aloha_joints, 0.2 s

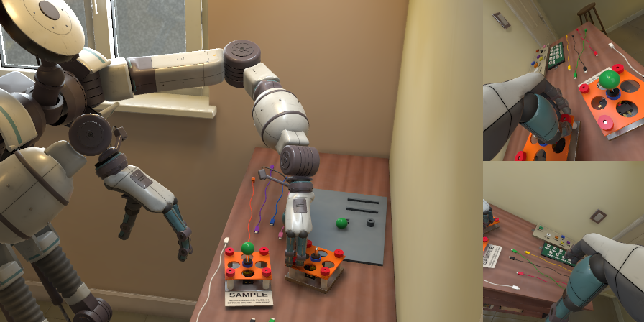R joints 83 65 -29 126 -113 98 -135, 618 -331 319, 0 0 -100, 100 0 0, 119, tips 21 -14 152, 30 130 154, 6 130 155. L joints 122 39 -113 91 110 -35 -21, 788 69 72, 0 -1 -100, -45 89 -1, 12, tips 23 -40 152, 35 -74 155, 9 -71 153. Torso joints 464. Base. Camera 1216 -1279 1059, -35 82 -45, 92 40 1
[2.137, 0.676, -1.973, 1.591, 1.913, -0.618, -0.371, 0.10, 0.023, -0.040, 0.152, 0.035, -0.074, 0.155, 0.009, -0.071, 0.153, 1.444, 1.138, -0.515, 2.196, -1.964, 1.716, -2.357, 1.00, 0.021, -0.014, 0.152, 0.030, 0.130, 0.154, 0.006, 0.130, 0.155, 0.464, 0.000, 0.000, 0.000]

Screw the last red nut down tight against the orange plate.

[2.134, 0.675, -1.969, 1.588, 1.919, -0.623, -0.383, 0.00, 0.017, -0.063, 0.144, 0.031, -0.059, 0.149, 0.009, -0.065, 0.150, 1.443, 1.139, -0.514, 2.196, -1.964, 1.715, -2.358, 1.00, 0.021, -0.014, 0.152, 0.030, 0.130, 0.154, 0.006, 0.130, 0.155, 0.464, 0.000, 0.000, 0.000]
